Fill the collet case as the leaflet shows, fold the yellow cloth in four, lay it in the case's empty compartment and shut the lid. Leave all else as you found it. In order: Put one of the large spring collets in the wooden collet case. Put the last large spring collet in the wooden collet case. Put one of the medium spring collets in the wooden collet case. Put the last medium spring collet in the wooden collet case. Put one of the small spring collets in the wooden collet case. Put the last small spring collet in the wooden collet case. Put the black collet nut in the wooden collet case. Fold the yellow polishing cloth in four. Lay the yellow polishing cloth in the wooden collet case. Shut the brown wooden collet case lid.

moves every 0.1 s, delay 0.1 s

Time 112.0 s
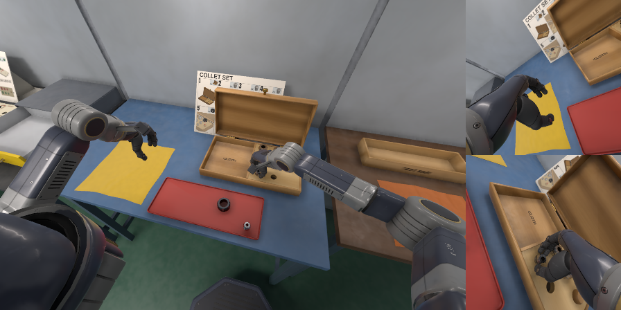C549 R527646356500600500461500592028t515524624i524567625m507568625r490543556l478541551e597589280 L431606348500600500491500400048t515484624i524422626m507422625r490460566l479461559e388591266 E514549

Rr500497504l500499504
Rr500499505l500501504
R500498498r500499505l501500504
R500491498r500500504l501499504
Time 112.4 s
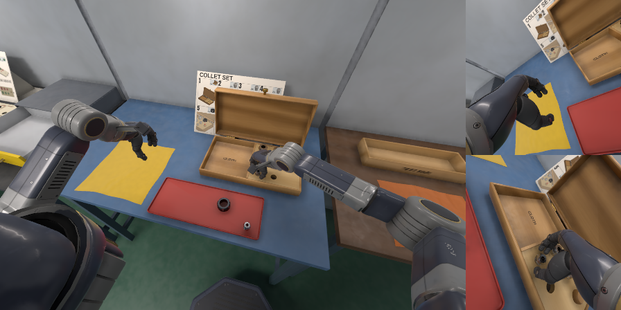C549 R527646356500600500461500592037t515520624i524573625m507573625r490540563l478540556e597589280 L431606348500600500491500400048t515484624i524422626m507422625r490460566l479461559e388591266 E514549

R501482497
R498473486500498500500r500500501
R494468473500495500500
R491477461500492500500e514492492
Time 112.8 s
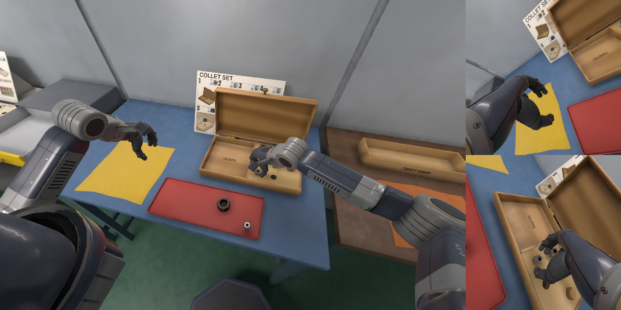C549 R525637351500600501459499591038t515520624i524573625m507573625r490540566l479539559e599587280 L431606348500600500491500400048t515484624i524422626m507422625r490460566l479461559e388591266 E514549

R489489452500489500500e513497489
R488497448499488500500e512502487
R487499448499489500500e510504487
R487499448499489500500e508504488
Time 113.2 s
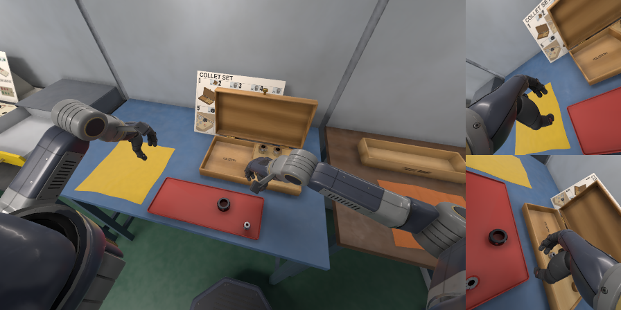C549 R520632331500600501445500584038t515520624i524573625m507573625r490540566l479539559e605586275 L431606348500600500491500400048t515484624i524422626m507422625r490460566l479461559e387591266 E514549

R487499448499489500500e507505489
R487502449500489500500e505506490
R488506453500490500500e503506492
R492513468499493500500e501508493
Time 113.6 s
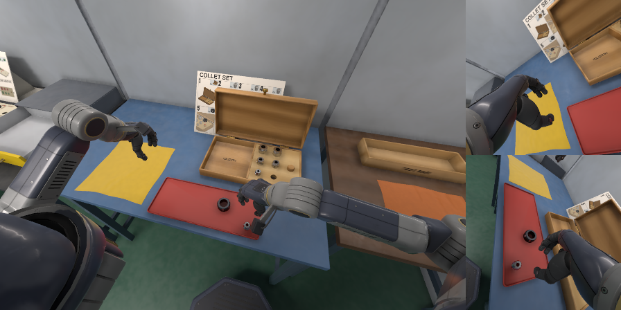C549 R514633309500600501432499573038t515520624i524573625m507573625r490540566l479539559e608588270 L431606348500600500491500400048t515484624i524422626m507422625r490460566l479461559e388592266 E514549

R497519485
R500514495
R501505499500499500500
hold
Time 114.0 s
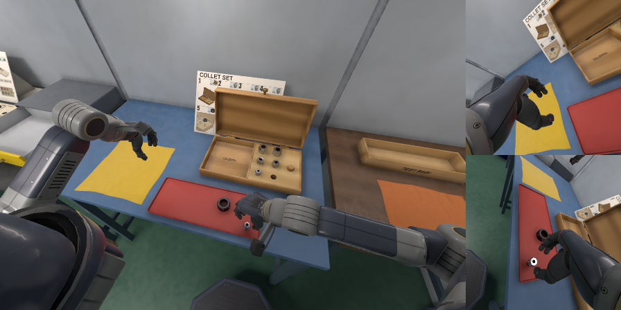C549 R513639303500600500429500570038t515520624i524573625m507573625r490540566l479539559e608592267 L431606349500600500491500400048t515484624i524422626m507422625r490460566l479461559e388591267 E514549

hold
hold
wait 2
R501511499
R501522499
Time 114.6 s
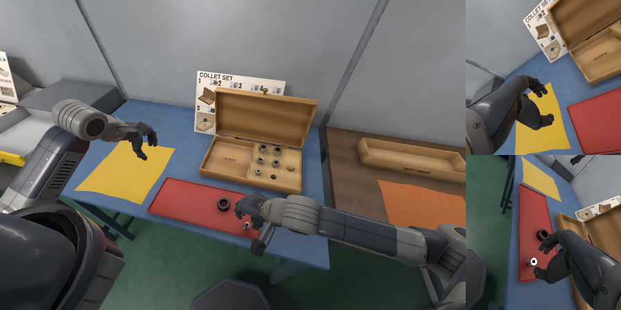C549 R513640303500600500428500570038t515520624i524573625m507573625r490540566l479539559e609592267 L431606348500600500491500400048t515484624i524422626m507422625r490460566l479461559e388592267 E514549

R500525499
R500522499
R501513499
R501504499
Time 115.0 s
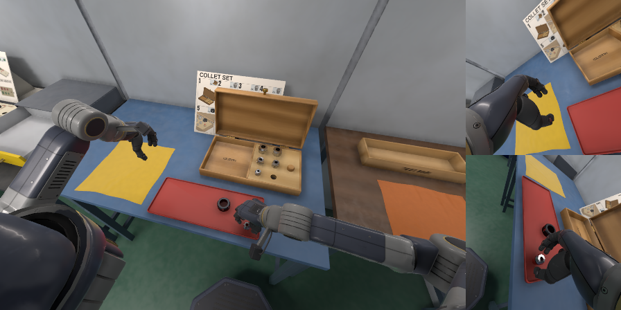C549 R513650303500600500428500570038t515520624i524573625m507573625r490540566l479539559e608597264 L431606348500600500491500400048t515484624i524422626m507422625r490460566l479461559e388592267 E514549

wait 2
Rt500504500i500495500m500495500
hold
Rt500504500i500495500m500495500
Rt500504500i500495500m500495500
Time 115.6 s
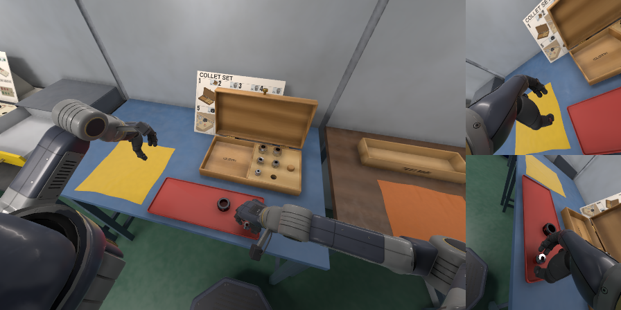C549 R513650303500600500428500570031t515523624i524569625m507569625r490540566l479539559e608597263 L431606349500600500491500400048t515484624i524422626m507422625r490460566l479461559e388592267 E514549

Ri500495500m500495500
Rt500503500i500495500m500495500
Rt500504500i500495500m500495500
Rt499500500i499499500m500499500
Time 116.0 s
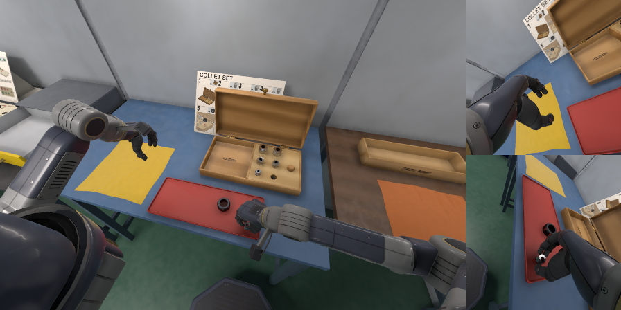C549 R513650303500600500428500570022t515526624i524564625m507564625r490540566l479539559e608597263 L431606348500600500491500400048t515484624i524422626m507422625r490460566l479461559e388592267 E514549

Rt500506499i499498499m499498499r500500499l500500499
Rt501512497i499495498m499495497r500500497l500500497
Rt502516496i499493498m499493497l501500497
Ri499493498m500493497r500500497l501501497
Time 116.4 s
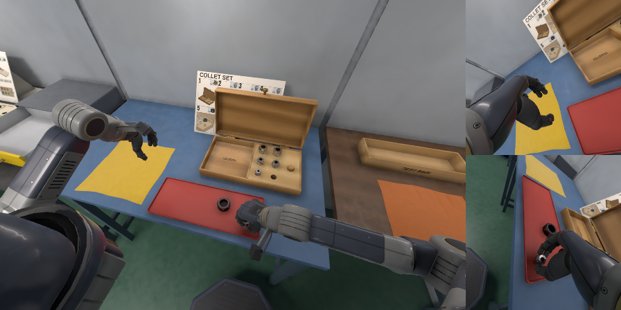C549 R513650303500600500428500570020t515528624i524563625m506563625r490540565l479539558e608597263 L431606348500600500491500400048t515484624i524422626m507422625r490460566l479461559e388592267 E514549

R500493499t501515496i499492498m500492497r500500497l501501497
R500482499
R501469500500501500500r500500497l500500498e503485511
R502457501l500500498e504478515
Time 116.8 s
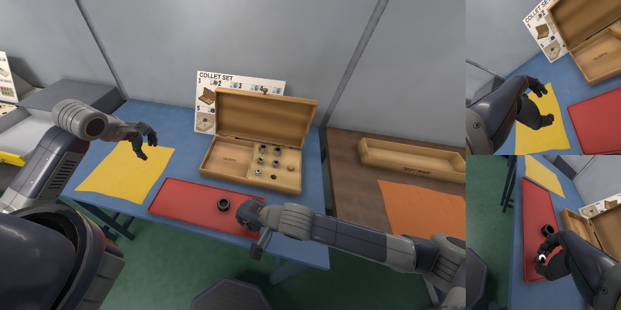C549 R513647303500600500428500570019t515528624i524562625m506562625r490540561l479540554e608596264 L431606348500600500491500400048t515484624i524422626m507422625r490460566l479461559e388592267 E514549

R508457511500503500500r500501497l500501498e505477513
R517468526500506500500e507481506
R524481538500509500500e508485501
R528492544500511500500r500501499l500501499e506490499
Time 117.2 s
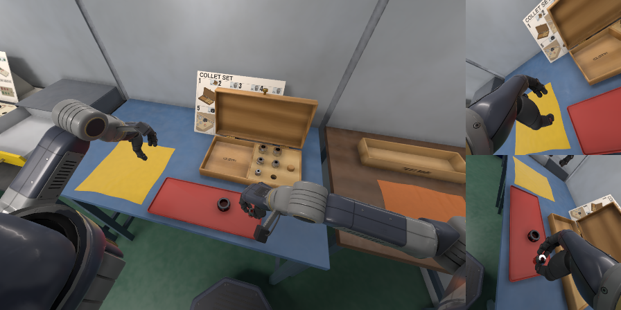C549 R517630309500600500432500573019t515528624i524562625m506562625r490541558l479541552e610587269 L431606349500600500491500400048t515484624i524422626m507422625r490460566l479461559e388592267 E514549

R530499545500511500500e504494499
R530500545500511500500e503495500
R529499545501511500500r499501499e500495503
R528499545501511500500e498495506
